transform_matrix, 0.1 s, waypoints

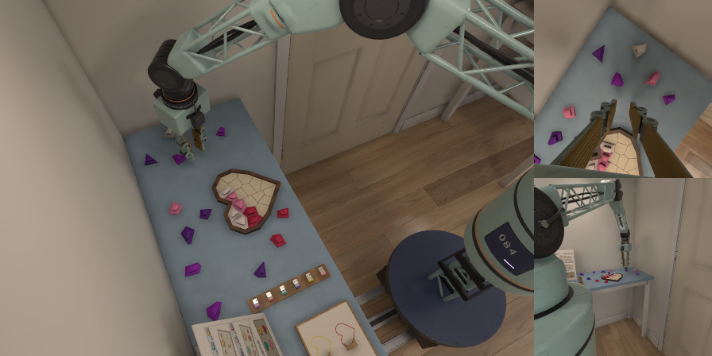R 794 -661 91, 2 -4 -100, -89 -45 0, 33. Base. Camera 860 -7 986, -22 -45 -87, -90 43 1
matrix: 0.451 -0.893 0.017 0.794 -0.892 -0.451 -0.042 -0.661 0.045 0.004 -0.999 0.091; gripper: 0.033
base: 0.000 0.000 0.000

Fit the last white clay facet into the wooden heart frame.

matrix: 0.465 -0.884 0.039 0.808 -0.881 -0.467 -0.081 -0.710 0.090 0.003 -0.996 0.089
